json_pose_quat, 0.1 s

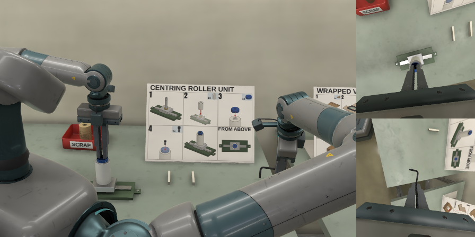R 706 -314 1000, 36 11 -93, 88 28 37, 4. L 533 211 971, 0 0 -100, 40 -92 0, 8. Base. Camera -300 -517 1625, 79 43 -43, 49 -87 3
{"right": {"position": [0.706, -0.314, 1.000], "rotation": [0.113, 0.580, 0.792, 0.154], "gripper": 0.004}, "left": {"position": [0.533, 0.211, 0.971], "rotation": [0.002, -0.979, -0.206, 0.000], "gripper": 0.008}, "base": [0.000, 0.000, 0.000]}

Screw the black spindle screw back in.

{"right": {"gripper": 0.000}, "left": {"position": [0.532, 0.211, 0.971], "rotation": [-0.002, -0.994, 0.113, 0.001], "gripper": 0.000}}
